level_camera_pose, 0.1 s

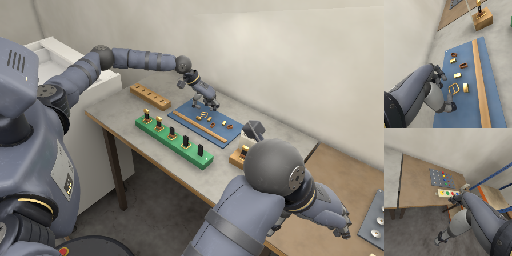R 209 469 280, 0 100 0, 98 0 22, 96, tips 15 -12 123, 21 106 124, 4 106 125, -13 107 122, -28 104 102. L 82 770 995, 0 100 0, -98 0 22, 23, tips 16 -20 106, 16 -73 108, 6 -44 74, -10 -41 66, -21 -39 60. Base. Camera 802, 2 66 75, 100 -3 0
R552617320500600500598500522096t500500500i500500500m500500500r500500500l500500500 L520693499500600500402500522023t500500500i500500500m500500500r500500500l500500500 B500500500

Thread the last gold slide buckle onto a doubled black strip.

L520697499500600500402500522024i500499500m500500499
